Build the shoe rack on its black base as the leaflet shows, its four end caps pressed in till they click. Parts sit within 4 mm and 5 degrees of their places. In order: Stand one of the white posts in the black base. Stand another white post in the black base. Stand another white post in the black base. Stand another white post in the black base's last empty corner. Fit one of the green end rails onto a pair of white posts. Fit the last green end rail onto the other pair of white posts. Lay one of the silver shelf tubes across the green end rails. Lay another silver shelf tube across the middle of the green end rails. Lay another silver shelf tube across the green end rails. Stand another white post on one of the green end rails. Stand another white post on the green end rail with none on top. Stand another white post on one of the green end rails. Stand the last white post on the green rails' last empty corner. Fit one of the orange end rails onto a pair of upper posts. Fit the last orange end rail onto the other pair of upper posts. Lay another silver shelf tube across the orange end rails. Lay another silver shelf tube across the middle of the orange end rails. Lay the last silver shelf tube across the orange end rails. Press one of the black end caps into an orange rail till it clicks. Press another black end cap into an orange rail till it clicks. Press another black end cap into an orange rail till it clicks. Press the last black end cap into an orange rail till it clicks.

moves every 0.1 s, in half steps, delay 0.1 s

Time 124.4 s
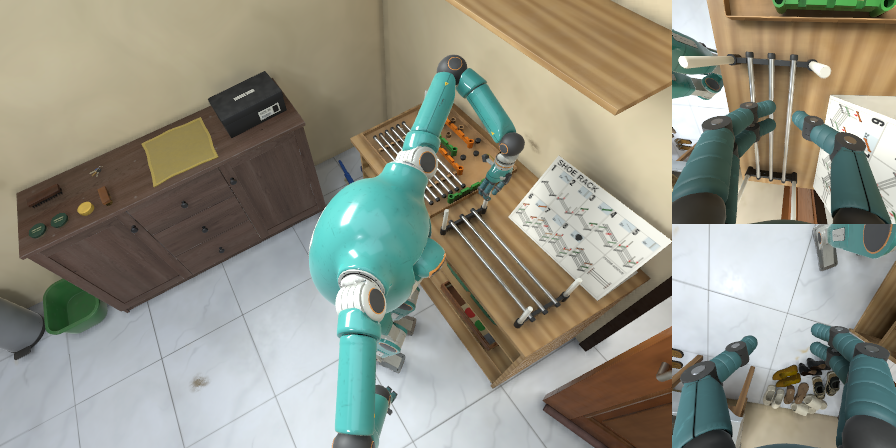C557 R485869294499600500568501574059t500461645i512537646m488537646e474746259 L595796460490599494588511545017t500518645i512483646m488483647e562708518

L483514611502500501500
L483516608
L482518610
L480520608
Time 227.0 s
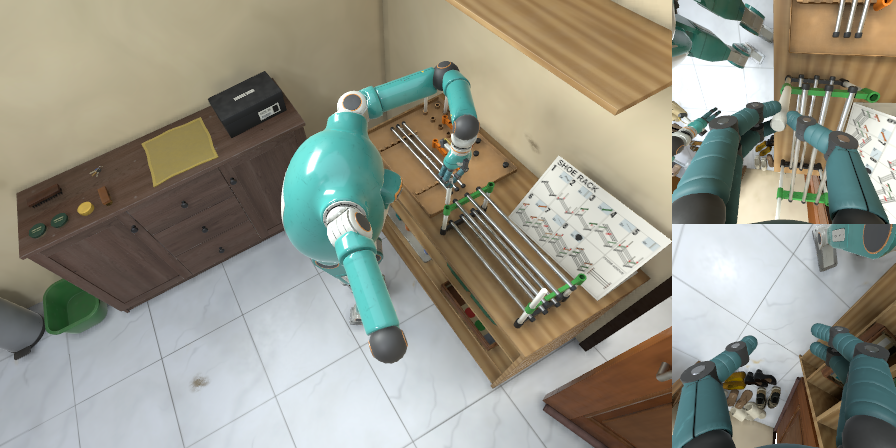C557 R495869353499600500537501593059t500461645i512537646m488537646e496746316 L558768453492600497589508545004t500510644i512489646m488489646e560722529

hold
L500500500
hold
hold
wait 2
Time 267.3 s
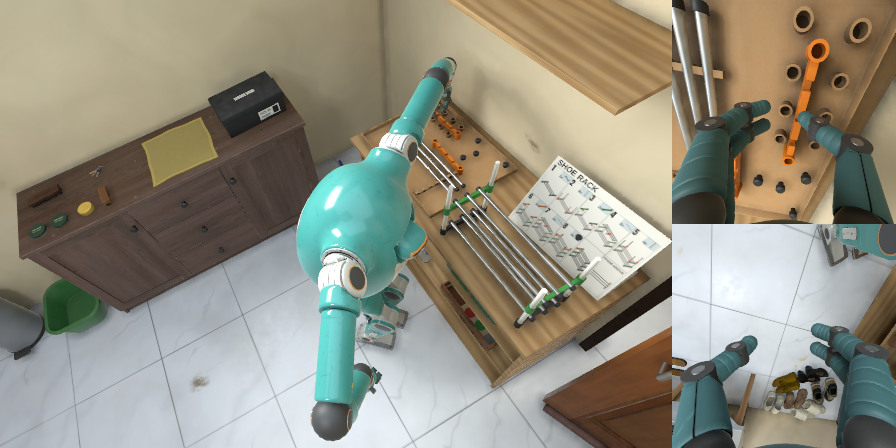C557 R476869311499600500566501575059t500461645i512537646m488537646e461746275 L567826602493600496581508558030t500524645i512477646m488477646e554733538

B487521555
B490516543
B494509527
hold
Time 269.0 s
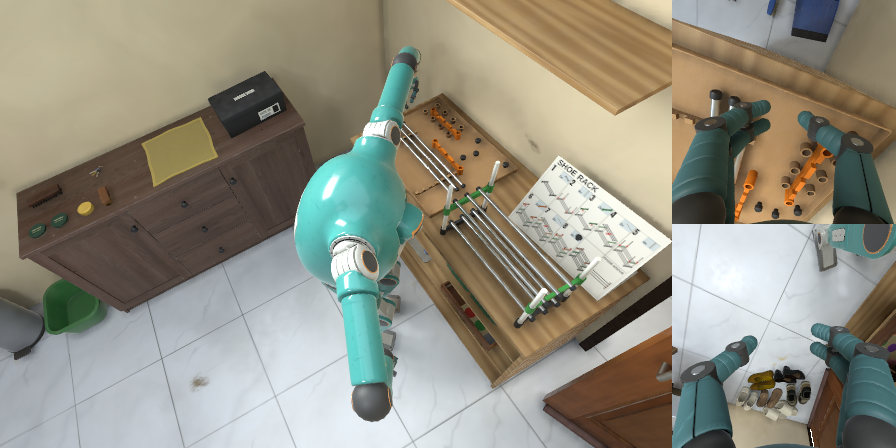C557 R490869321499600500554501584059t500461645i512537646m488537646e485746285 L541825618493600495571508570030t500524645i512477646m488477646e529729559

L583502447495516506500
L584504445495518506500
L584506445494518508500
L584504445494518508500
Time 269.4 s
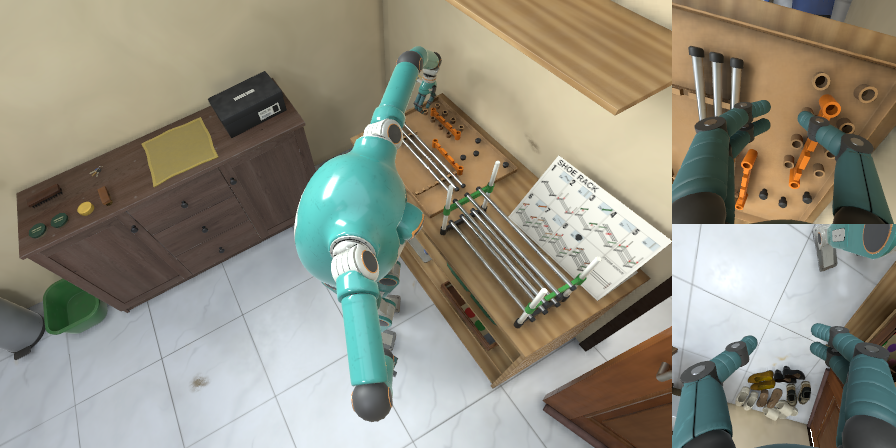C557 R490869321499600500554501584059t500461645i512537646m488537646e485746285 L559826607488599492579514560030t500524645i512477646m488477646e534727557

L583502447495518506500
L575502450495516506500
L564502457496514505500e548522477
L548504470497508503500
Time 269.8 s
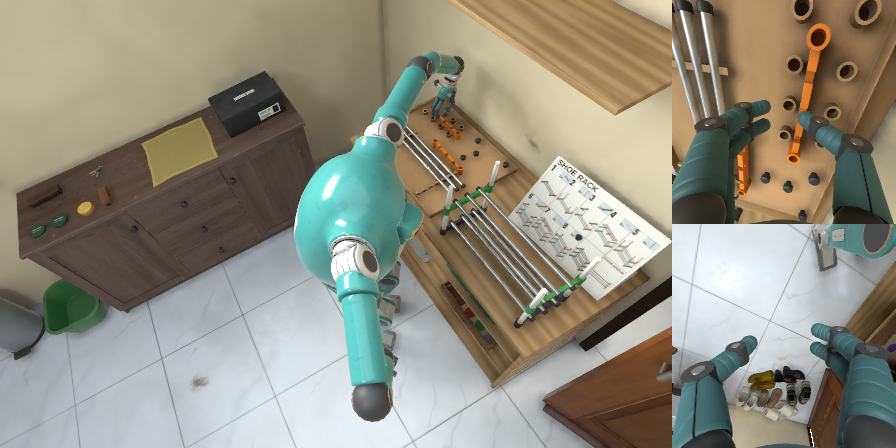C557 R490869321499600500554501584059t500461645i512537646m488537646e485746285 L576826596482598490585521549030t500524645i512477646m488477646e543732553

L532502483499504502500
L512504492
L503500497
hold
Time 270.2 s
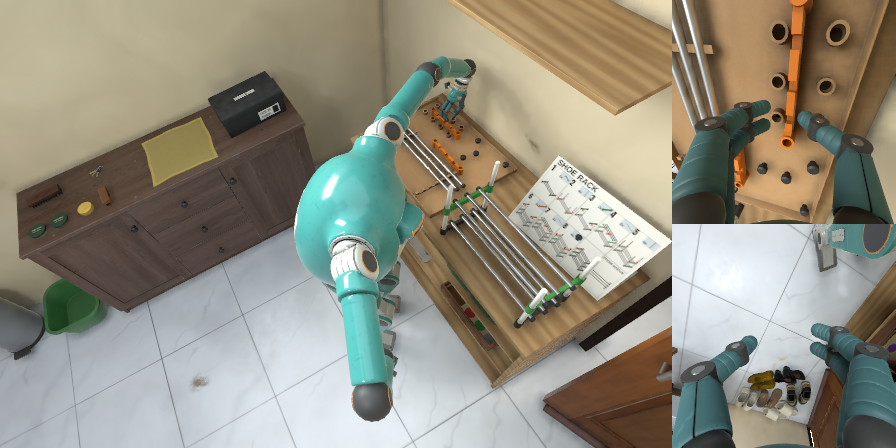C557 R490869321499600500554501584059t500461645i512537646m488537646e485746285 L584827591480597490586523545030t500524645i512477646m488477646e549735550

L500500500
hold
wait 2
L500518500
L500536500t500496500i500503500m500503500
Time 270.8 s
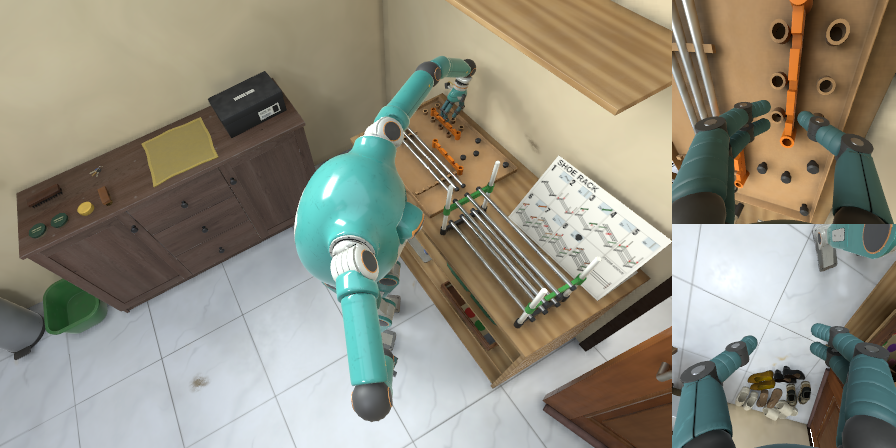C557 R490869321499600500554501584059t500461645i512537646m488537646e485746285 L584827591480597490586523545030t500524645i512477646m488477646e549735550

L501544498t500497499i500502500m500502500
L501540498t500489497i500508498m500508498
L500534500t500498500i500501500m500501500
L500528500t500490497i500507498m500508498
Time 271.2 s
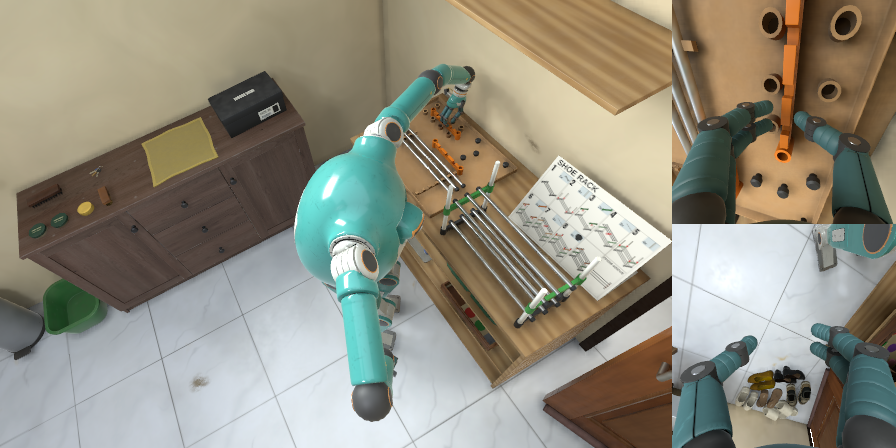C557 R490869321499600500554501584059t500461645i512537646m488537646e485746285 L584836591480597490586523545019t500518644i512482645m488481645e550743549

L500516500t500503501i500497501m500498501
L500506500t500495498i500504499m500504499
Lt500506503i500497502m500497502
Lt500500502i500501501m500501501
Lt500500502i500502501m500502501
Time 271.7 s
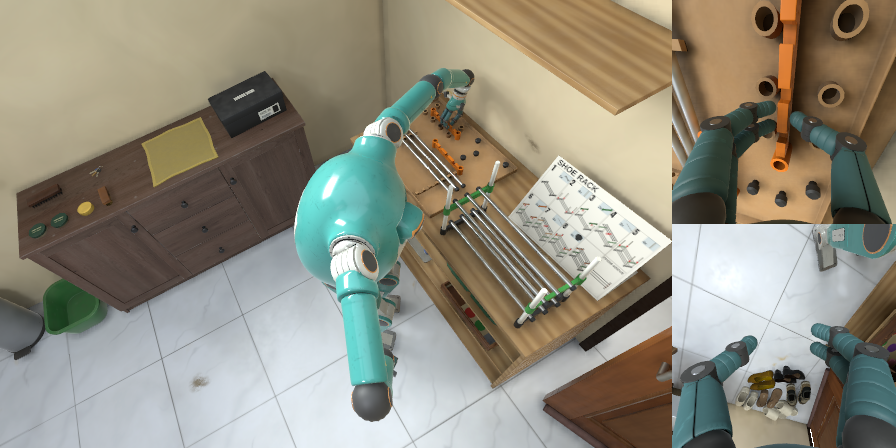C557 R490869321499600500554501584059t500461645i512537646m488537646e485746285 L584839591480597490586523545014t500515643i512484645m488484645e551747548

Lt500496500i500504500m500504500
Lt500495500i500504500m500505500
Lt500495500i500504500m500505500
Lt500498500i500504500m500505500
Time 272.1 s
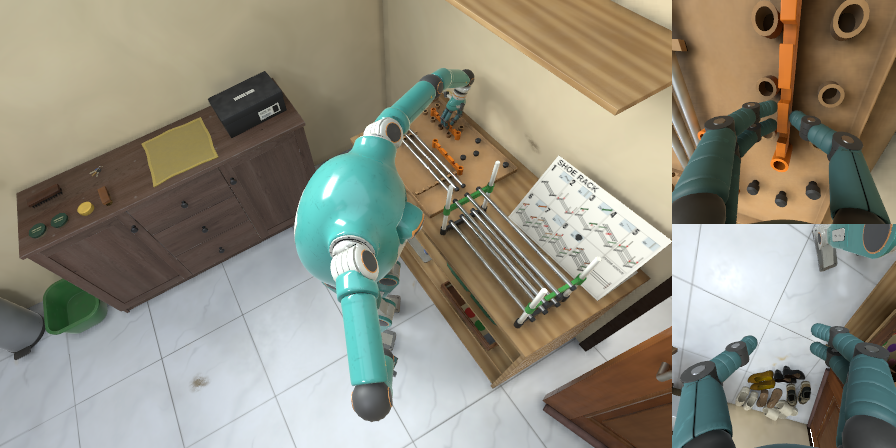C557 R490869321499600500554501584059t500461645i512537646m488537646e485746285 L584839591480597490586523545011t500514645i512486646m488486646e551747548

Lt500496498i500503499m500503499
Lt500486494i500510496m500510496
Lt500477488i500516492m500517492
Lt500475486i500519491m500519491
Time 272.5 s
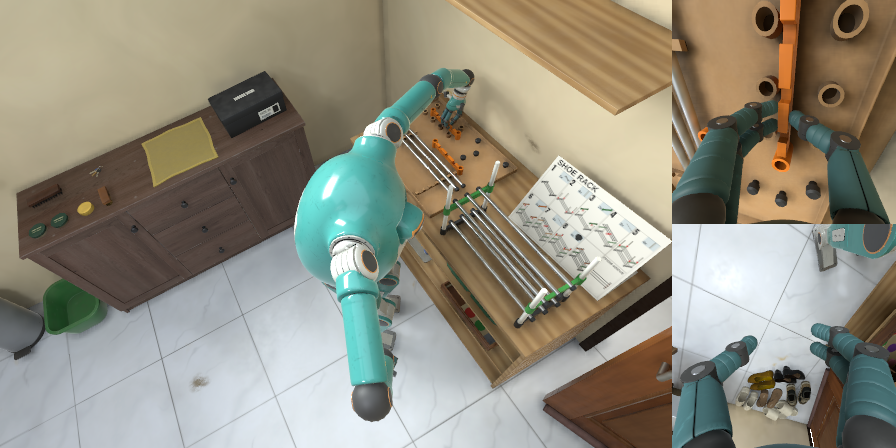C557 R490869321499600500554501584059t500461645i512537646m488537646e485746285 L584839591480597490586523545008t500513645i512487646m488488647e551747548

Lt500475486i500519491m500520490
hold
hold
L501478498m500520491
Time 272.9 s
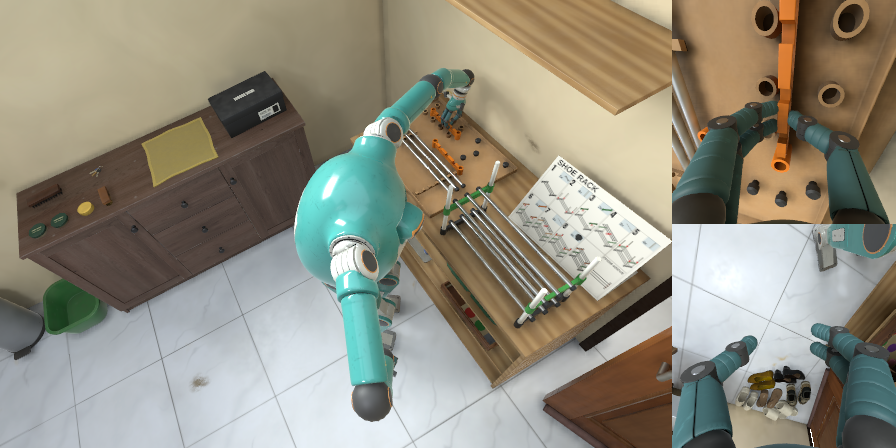C557 R490869321499600500554501584059t500461645i512537646m488537646e485746285 L584839591480597490586523545006t500511645i512488646m488488646e551747548

L502454494
L505434475500504500500
L507428451502508501500
L512428429503514500500
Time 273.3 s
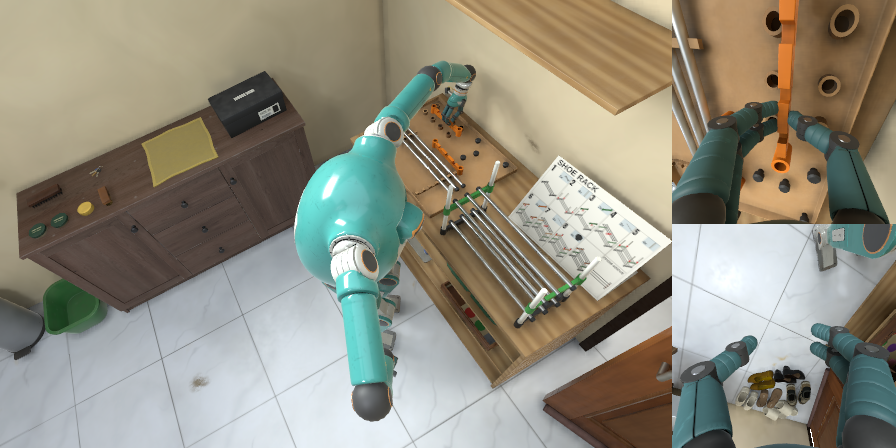C557 R490869321499600500554501584059t500461645i512537646m488537646e485746285 L584831589480597490587523544006t500511645i512488646m488488646e549736550

L515432413506520499500
L515440403506524499500
L516444402504526501500
L516446399504526501500
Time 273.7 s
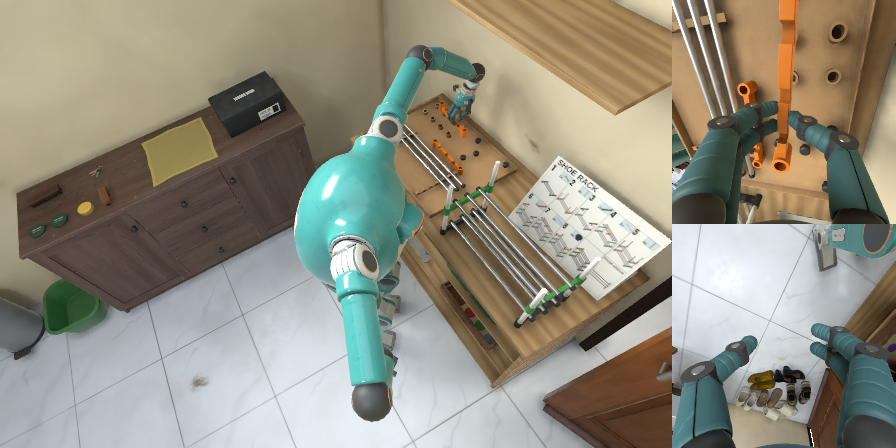C557 R490869321499600500554501584059t500461645i512537646m488537646e485746285 L587816571480598497592520533006t500511645i512488646m488488646e540719553

L516448399506526499500
L516448399506526499500
L516450399504526501500
L515454406504524501500
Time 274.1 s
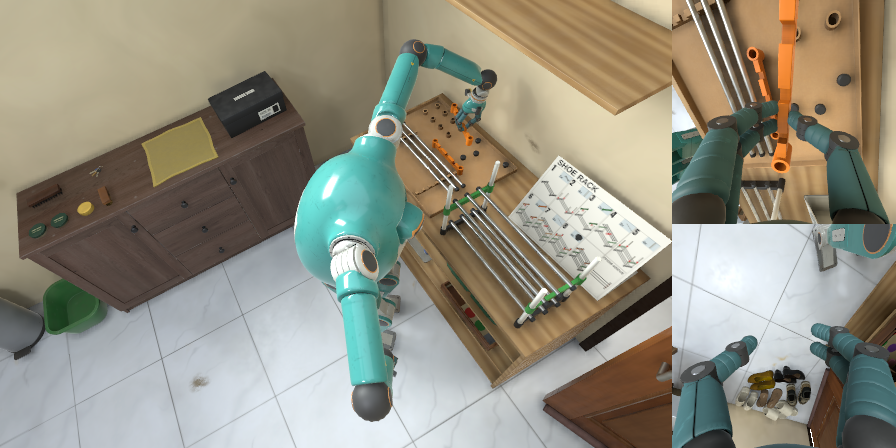C557 R490869321499600500554501584059t500461645i512537646m488537646e485746285 L591805550480598505597519515006t500511645i512488646m488488646e536714554

L515458416504520501500
L511468436503512500500
L506480458500506500500
L503490481
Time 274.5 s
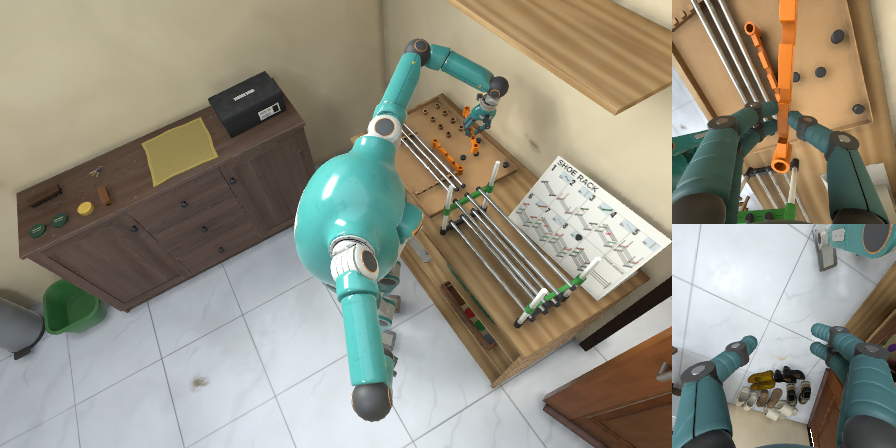C557 R490869321499600500554501584059t500461645i512537646m488537646e485746285 L594796533481598511598518502006t500511645i512488646m488488646e539713552

hold
L500500500
hold
B500499499
B503496491
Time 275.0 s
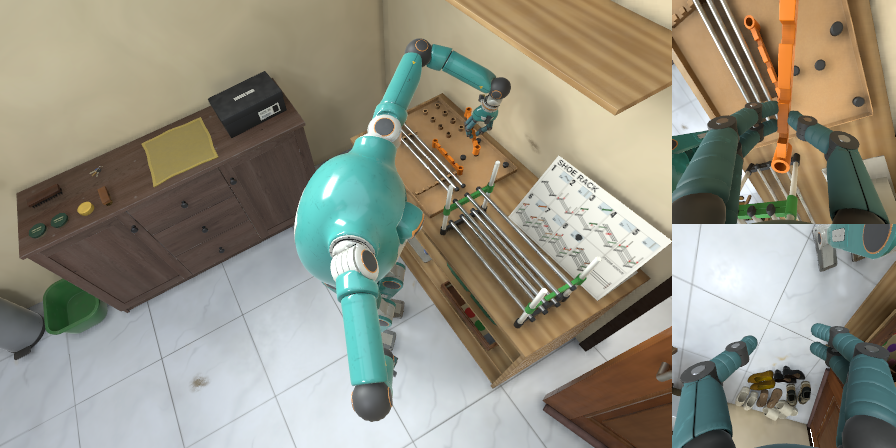C557 R490869321499600500554501584059t500461645i512537646m488537646e485746285 L595794530481598511598519501006t500511645i512488646m488488646e540713551

B508489475
B512481458
B516475445
B518471436
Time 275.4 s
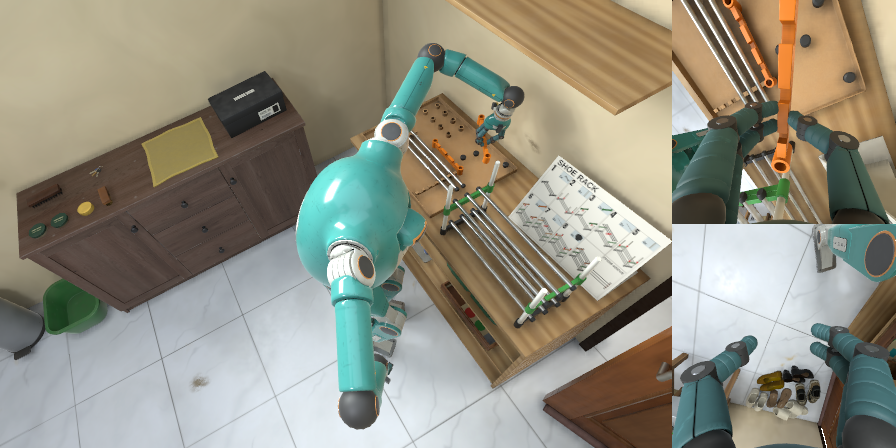C557 R483868314499600500561501579059t500461645i512537646m488537646e477746280 L606795514482598512598519492006t500511645i512488646m488488646e550713542

B519470433
B518471435
B516474443
B513480456
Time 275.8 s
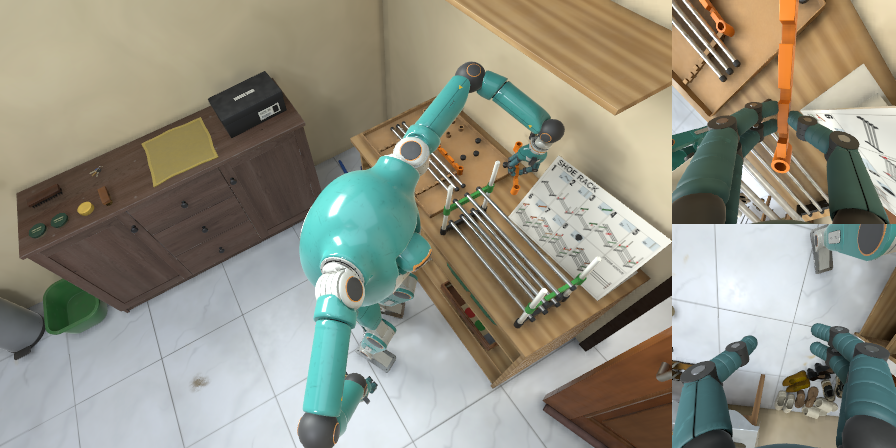C557 R466869302499600500575501566059t500461645i512537646m488537646e454746270 L625794474485598515595519474006t500511645i512488646m488488646e575713513

B508488472
hold
hold
hold
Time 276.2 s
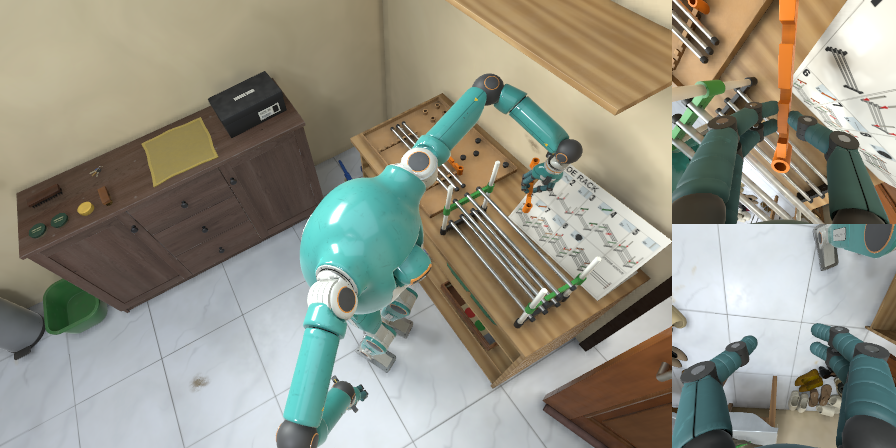C557 R459869298499600500579500561059t500461645i512537646m488537646e442746266 L630794458486598517592519467006t500511645i512488646m488488646e586713497

hold
hold
L500500497
hold
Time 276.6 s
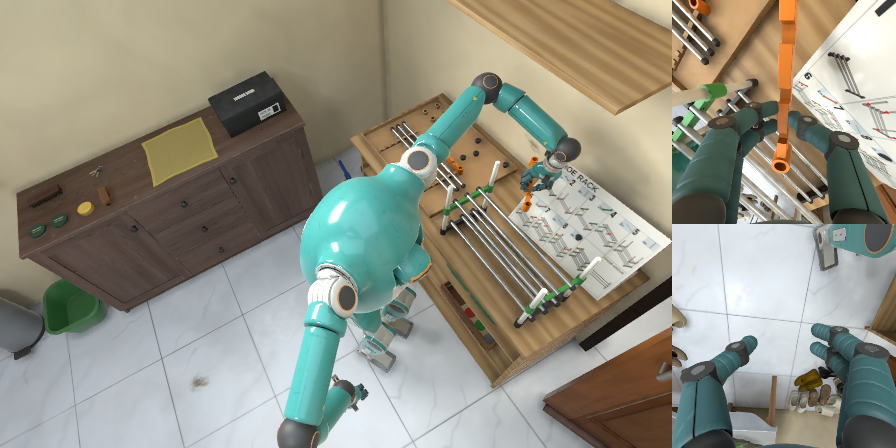C557 R459869298499600500579501561059t500461645i512537646m488537646e442746266 L629794459486598516593519467006t500511645i512488646m488488646e585713498

hold
hold
L497488479
L496476455500502500500
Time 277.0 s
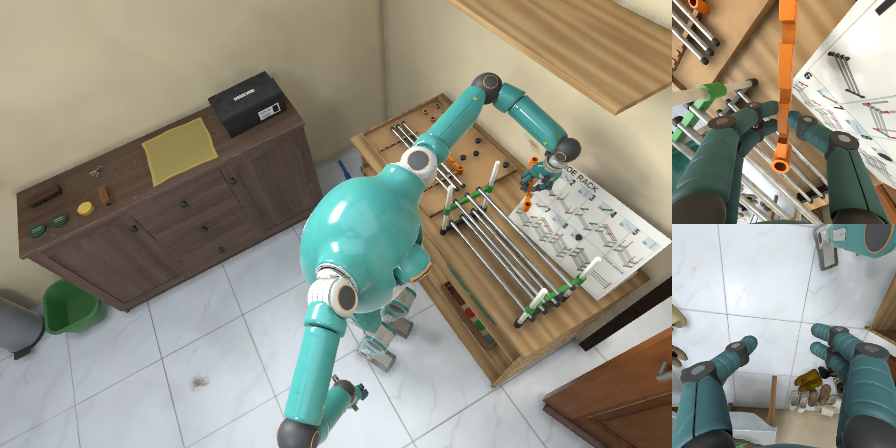C557 R459869298499600500579501561059t500461645i512537646m488537646e442746266 L629794459486598516593519467006t500511645i512488646m488488646e585713498

L493464430501508498500
L492456413504516498500
L492452403507524498500
L493452398507528498500
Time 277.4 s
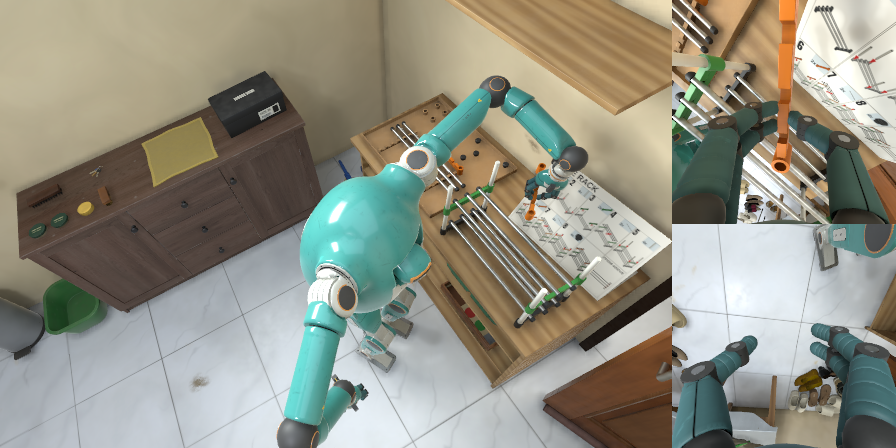C557 R459869298499600500579501561059t500461645i512537646m488537646e442746266 L628786443489597519590518460006t500511645i512488646m488488646e590712492

L498452397505530497500
L500452396505530497500e538480417
L505454397505530497500
L507454397505530497500
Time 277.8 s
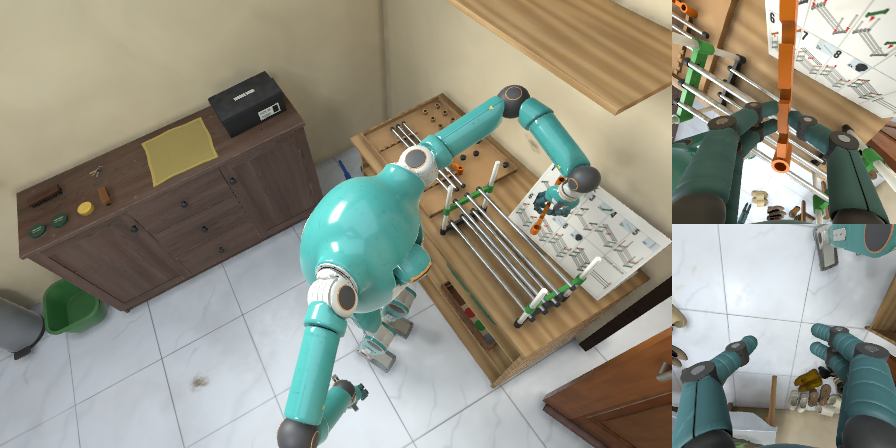C557 R460869298499600500579501561059t500461645i512537646m488537646e442746266 L628776421496597525579519442006t500511645i512488646m488488646e599709477

L507456397505530497500
L509454396507530495500
L507456397507530495500
L506456399505530497500
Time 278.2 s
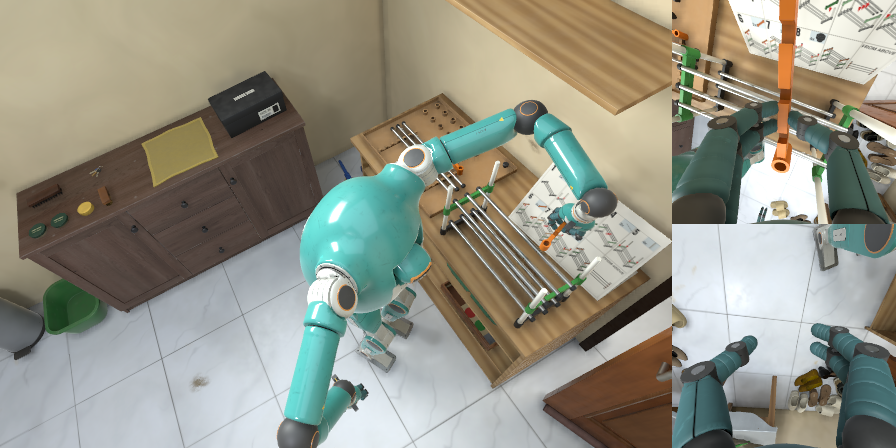C557 R459869298499600500579501561059t500461645i512537646m488537646e442746266 L630766399505595530565520427006t500511645i512488646m488488646e604706456

L505460406505528497500e495482402
L505464416505522497500e489482413
L507474435503514497500e489488431
L506484458501508498500e490490455
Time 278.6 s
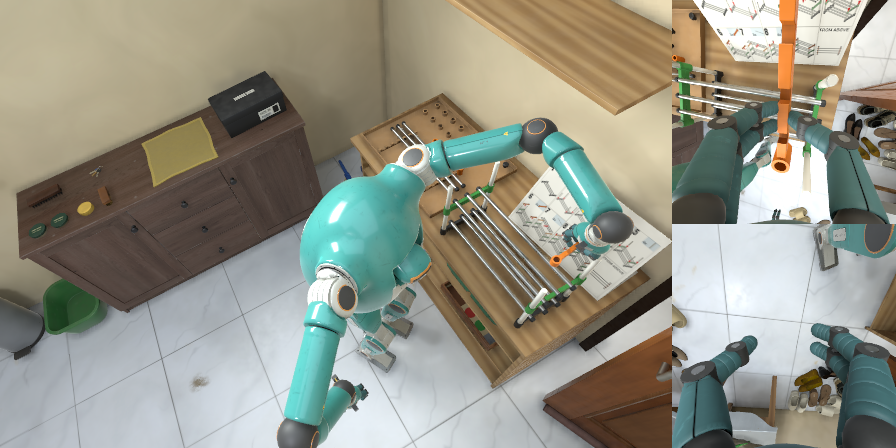C557 R459869298499600500579501561059t500461645i512537646m488537646e442746266 L631758380512594532551522417006t500511645i512488646m488488646e604703435

L503490481e492490478
L501498496
hold
hold
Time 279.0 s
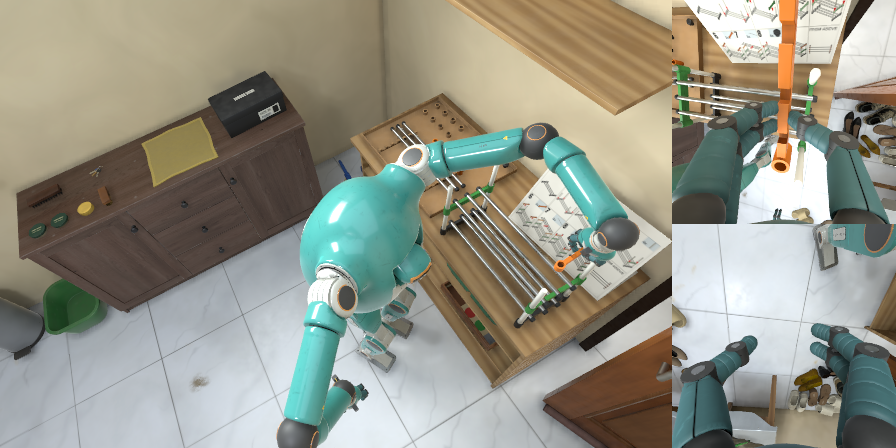C557 R460869298499600500579501561059t500461645i512537646m488537646e442745266 L632757376513594532549522416006t500511645i512488646m488488646e602701429

hold
hold
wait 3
L492502488496502505500
L481506476491502511500
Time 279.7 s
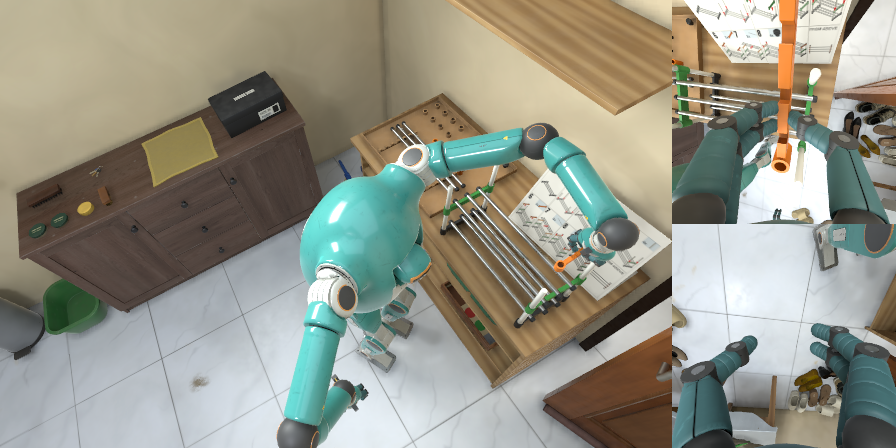C557 R459869298499600500579501561059t500461645i512537646m488537646e442746266 L632757376513594532549522416006t500511645i512488646m488488646e602701429

L471512463486502517500
L466514453482502522500
L468514458482502522500
L474512465485502518500
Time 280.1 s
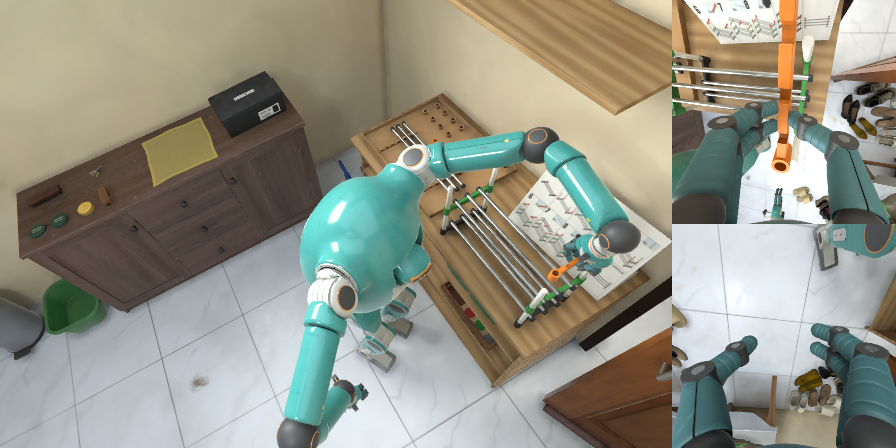C557 R459869298499600500579501561059t500461645i512537646m488537646e442746266 L626759369503597523545519413006t500511645i512488646m488488646e603704427

L482516477491500511500
L489518485496500505500t500477487i500519491m500520490
L495512493
hold
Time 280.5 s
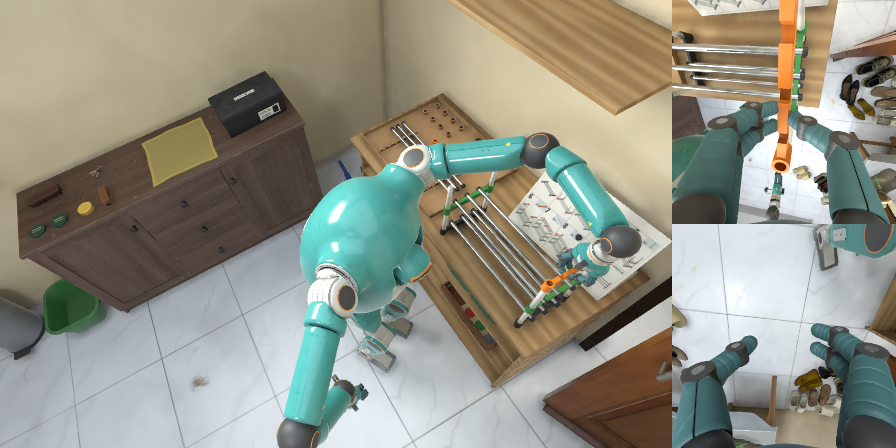C557 R459869298499600500579501561059t500461645i512537646m488537646e442746266 L622762363494599516543517411006t500511645i512488646m488488646e604707426

hold
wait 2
L500502500
L500508500
L500512500
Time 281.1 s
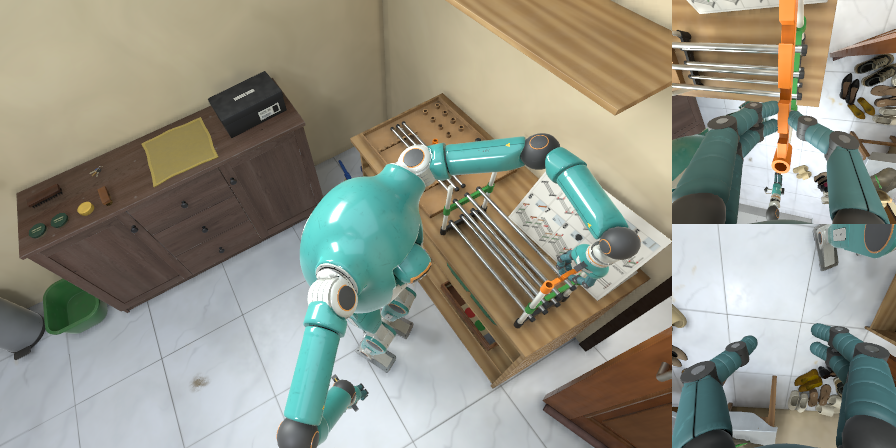C557 R459869298499600500579501561059t500461645i512537646m488537646e442746266 L621763363494599515543517411006t500511645i512488646m488488646e604707425

L500512500
L500510500
L500510500
L500512500
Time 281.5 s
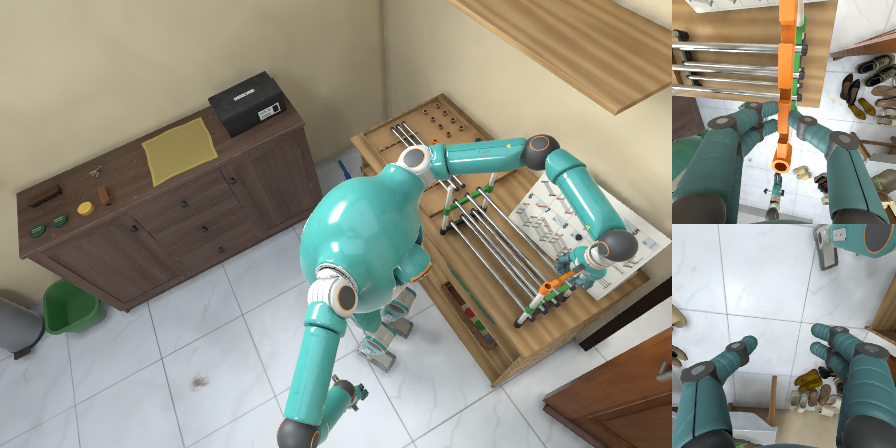C557 R459869298499600500579501561059t500461645i512537646m488537646e442746266 L621766363494599516543517411006t500511645i512488646m488488646e604708426

L500512500
L500512500
hold
hold
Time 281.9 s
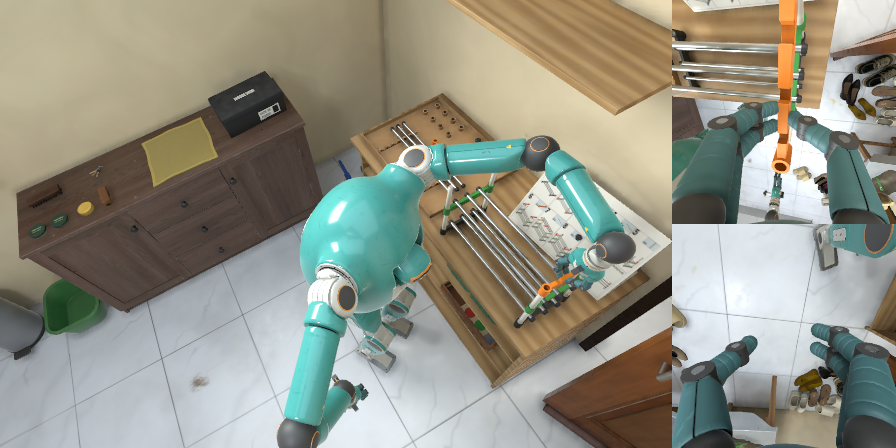C557 R459869298499600500579501561059t500461645i512537646m488537646e442746266 L621768363494599515543517411006t500511645i512488646m488488646e604709426

L500500500
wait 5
L502500501t500486494i500511496m500511496
Lt500499500i500501500m500501500
Lt500501500i500499500m500499500
Lt500502500i500498500m500498500
Lt500503499i500497499m500497499
Li500497500m500497500
Lt500503500i500497500m500497500
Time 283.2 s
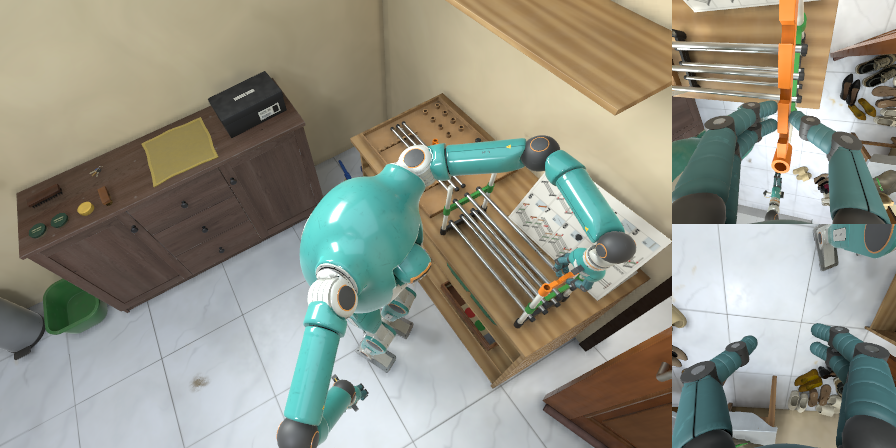C557 R459869298499600500579501561059t500461645i512537646m488537646e442746266 L622768363494599516543517411012t500515645i512485646m488485646e604709426

Lt500503500
L500492500t500508500i500494500m500493500
L500474500t500507500
L500460500
L500458503t500502501
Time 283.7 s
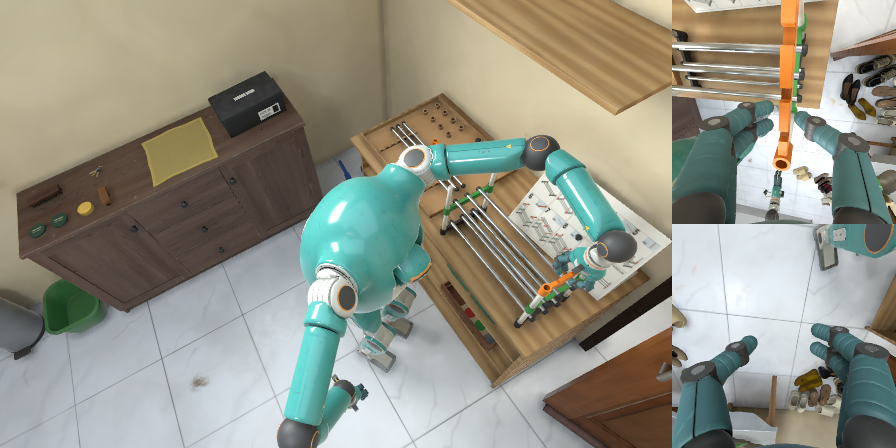C557 R459869298499600500579501561059t500461645i512537646m488537646e442746266 L622766363494599516543517411025t500522645i512480646m488480646e604708426

L505464512500498500500i500499501
L515470526498494499500
L525478545498488499500
L536490563498482499500
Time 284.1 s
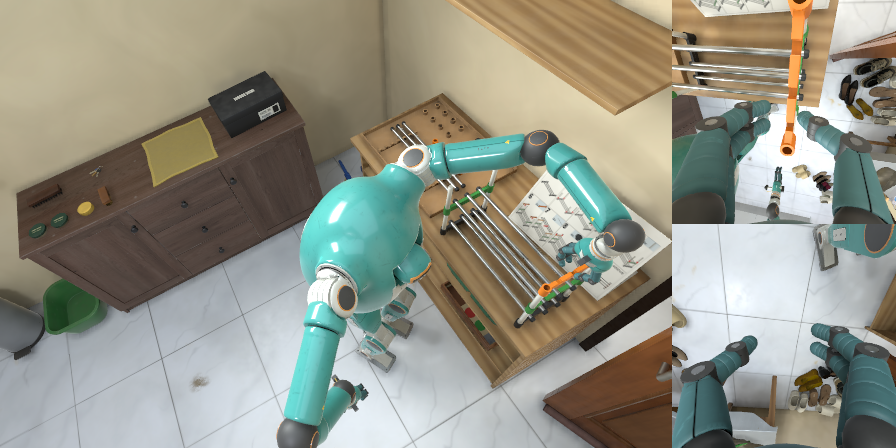C557 R459869298499600500579501561059t500461645i512537646m488537646e442746266 L623758366494599515545516412029t500524646i512477647m488477646e604705428

L541502573498478499500
L539508569498478499500
L532510555498482499500
L522510539498490499500
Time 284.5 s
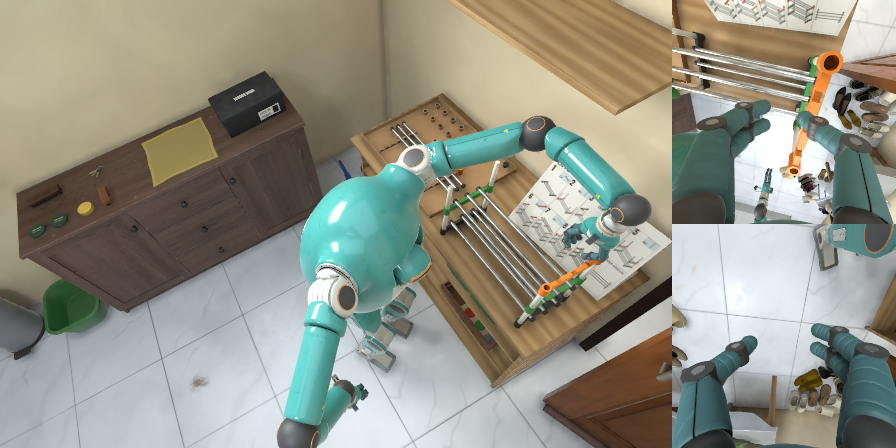C557 R459869298499600500579501561059t500461645i512537646m488537646e442746266 L631757380493599513558514420029t500524646i512477647m488477646e605705441

L513506521500494500500
L505502509
hold
L500500500
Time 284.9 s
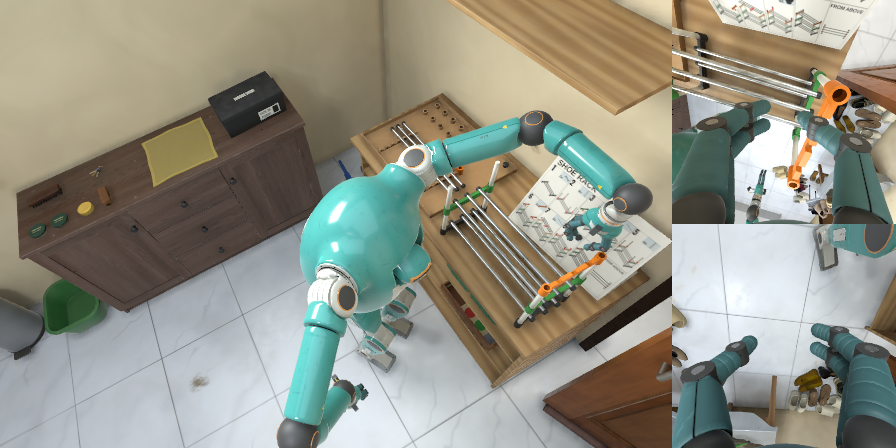C557 R459869298499600500579501561059t500461645i512537646m488537646e442746266 L634759385492599512562514423029t500524646i512477647m488477646e605706445

hold
B500500502
B500501510
B500502522
B500503535
B500505546
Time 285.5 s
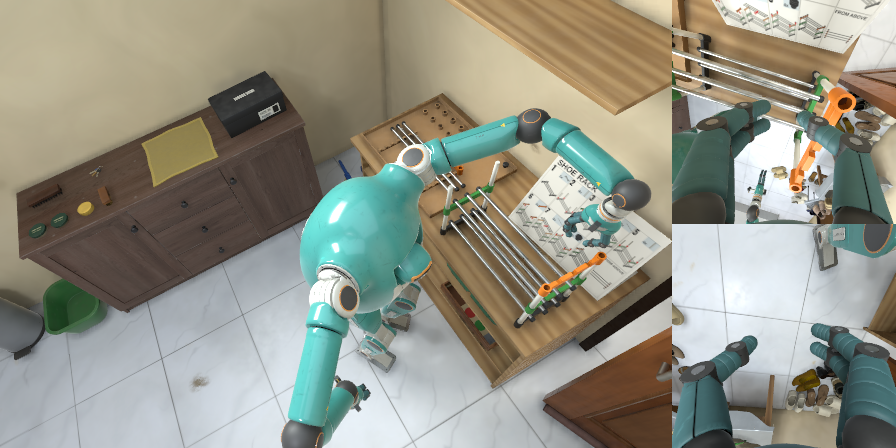C557 R463869298499600500577501563059t500461645i512537646m488537646e446746265 L635759390492599512564514425029t500524646i512477647m488477646e604706449

B501506556
B501506564
B500506570
B500507575
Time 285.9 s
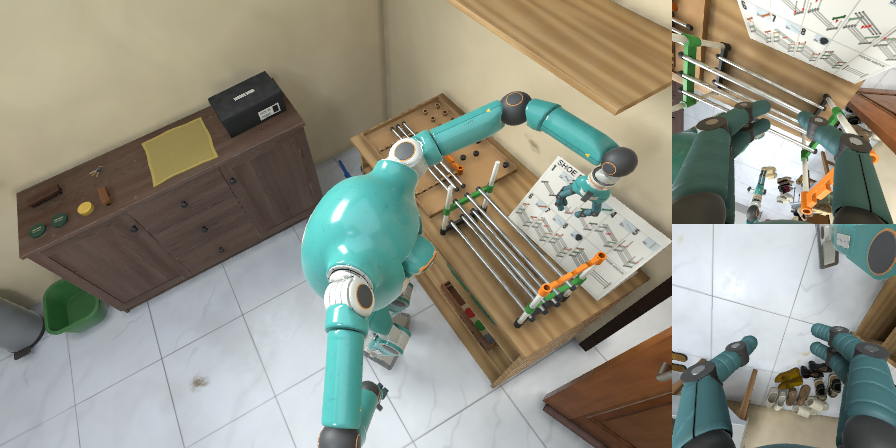C557 R481869297499600500566501575059t500461645i512537646m488537646e470746262 L636759415490599510576514436029t500524646i512477647m488477646e596706469

B500508578
B500508578
B500507576
B500506573
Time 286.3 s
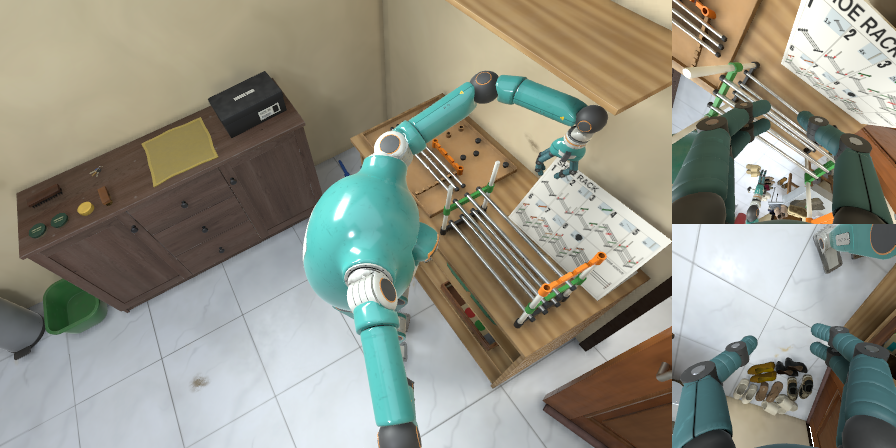C557 R506869301499600500548501588059t500461645i512537646m488537646e503746265 L630759451488599508588514455029t500524646i512477647m488477646e579706495

B501506567
B501506560
B500505550
B500504539
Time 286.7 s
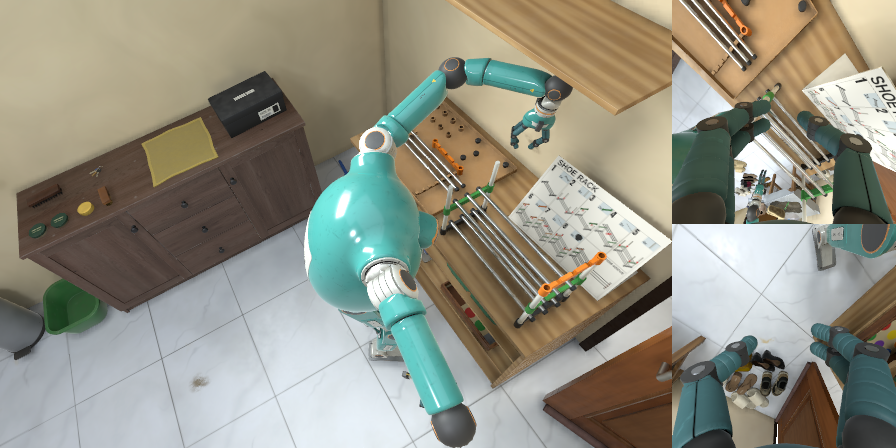C557 R527869309499600500529501596059t500461645i512537646m488537646e532746273 L618759481487599505595514473029t500524646i512477647m488477646e560706513

B500503527
B500501516
hold
hold
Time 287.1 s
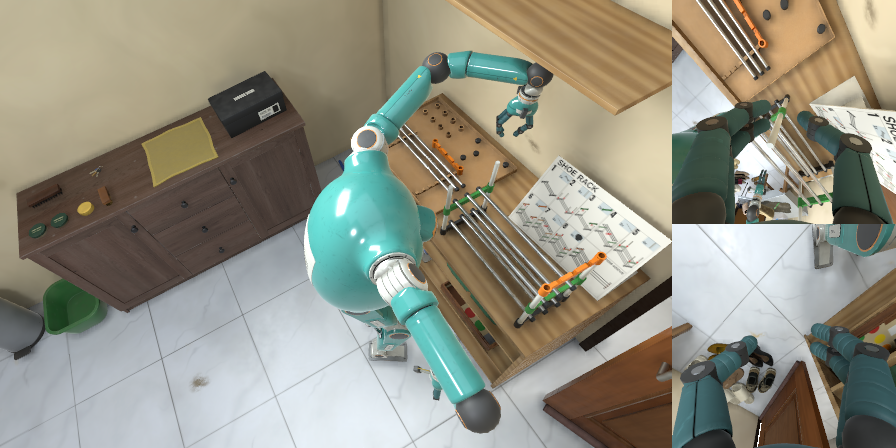C557 R536869314499600499520501598059t500461645i512537646m488537646e544746278 L611759494487599504597514482029t500524646i512477647m488477646e550706520

hold
hold
hold
L494518511
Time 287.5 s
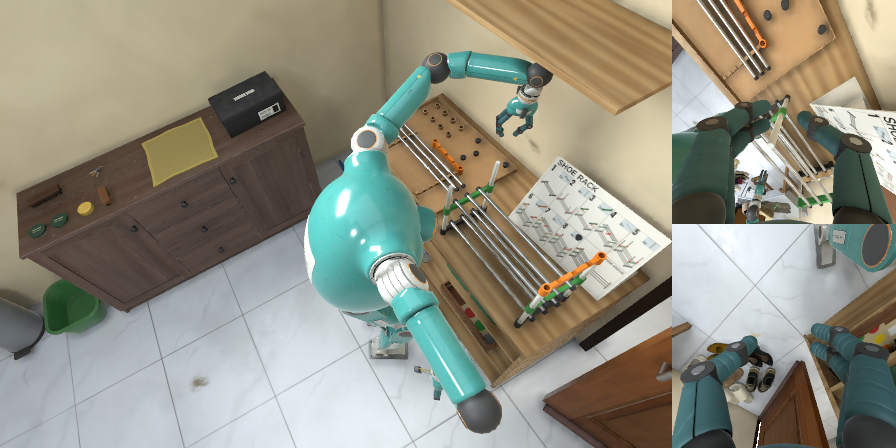C557 R536869314499600500520501598059t500461645i512537646m488537646e544746278 L611759494487599504597514482029t500524646i512477647m488477646e550706520

L484536523
L471554541500494500500
L465562554500488497500
L460572561500484497500
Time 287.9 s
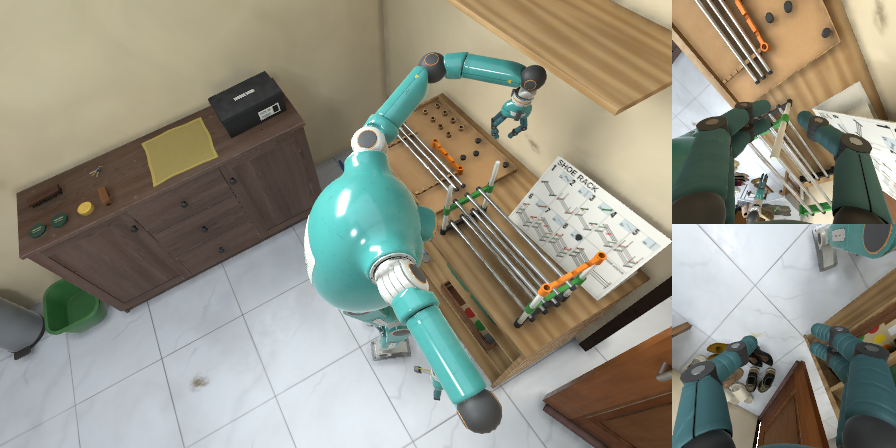C557 R536869314499600500520501598059t500461645i512537646m488537646e544746278 L608765498486599504598514484029t500524646i512477647m488477646e546709525

L459576562500480497500
L459576562500478497500
L458574564500476497500
L458576564500476497500
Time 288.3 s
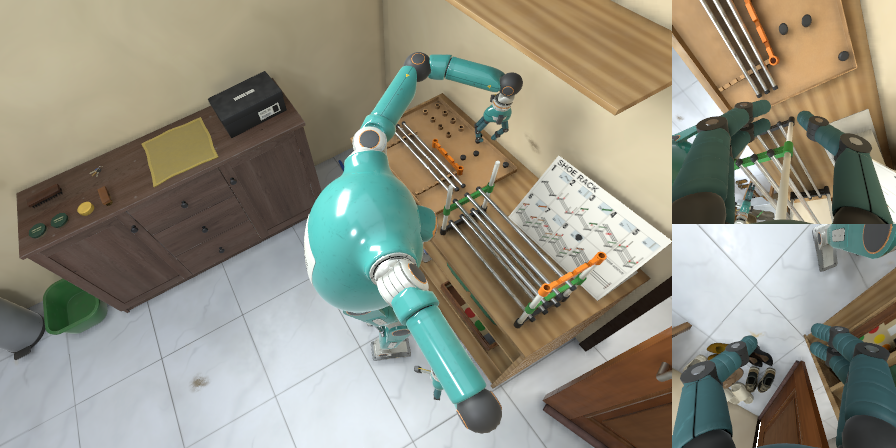C557 R536869314499600500520501598059t500461645i512537646m488537646e544746278 L599781511488599502599512498029t500524646i512477647m488477646e536714535

L458576564500476497500
L458574564500478497500
L458572564500478497500e457510521
L456574565500478497500
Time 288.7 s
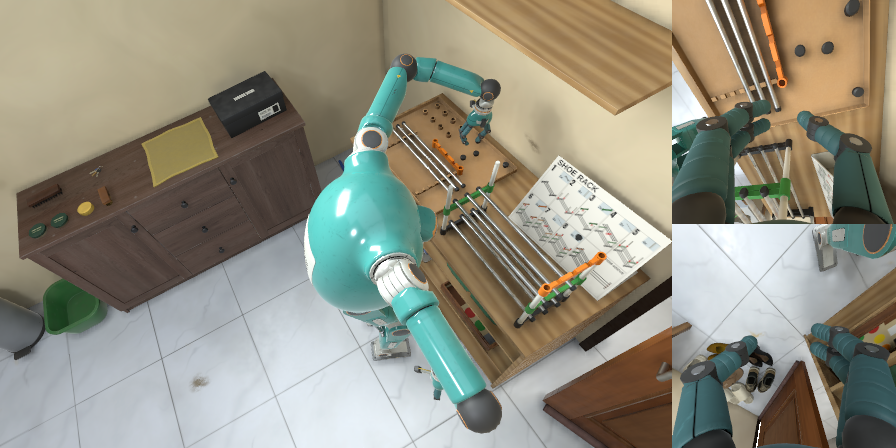C557 R536869314499600500520501598059t500461645i512537646m488537646e544746278 L590797525490600500598510515029t500524646i512477647m488477646e526719542

L458574564501476496500
L456574565501476496500
L458570564500478497500
L463562557500482497500
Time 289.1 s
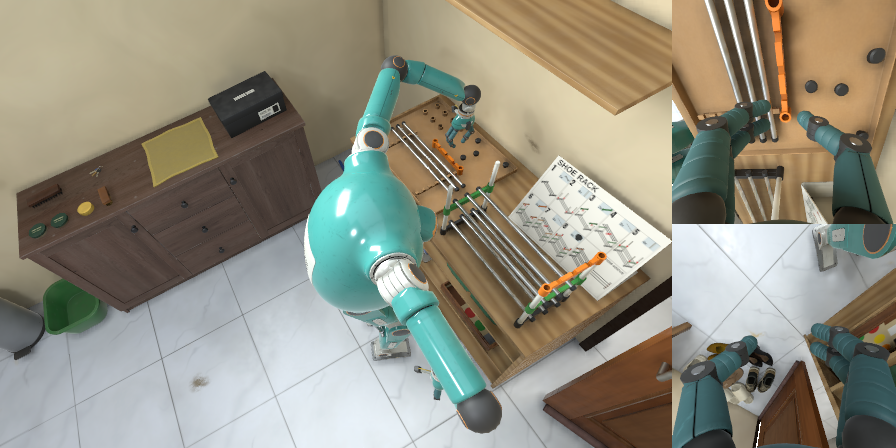C557 R536869314499600500520501598059t500461645i512537646m488537646e544746278 L581813539493600499595507532029t500524646i512477647m488477646e518722545

L469554547500486497500
L474542538500490497500
L481530529501494498500
L490516515
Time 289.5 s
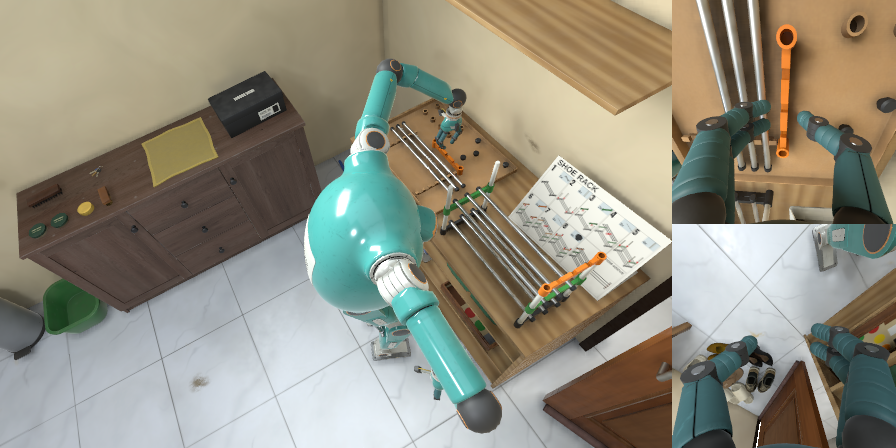C557 R536869314499600500520501598059t500461645i512537646m488537646e544746278 L574825549495600497591506542029t500524646i512477647m488477646e514726547

hold
hold
hold
hold
hold
